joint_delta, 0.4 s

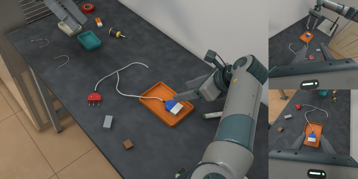R joints 80 19 -73 48 -69 82 -74, 772 -57 125, -11 62 -78, 98 18 1, 64. L joints 59 56 -28 112 -77 82 7, 588 241 315, 28 -71 -65, -74 -59 32, 60. Torso joints 714. Camera 273 -403 829, 41 50 -77, 77 -64 0

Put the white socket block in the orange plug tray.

done
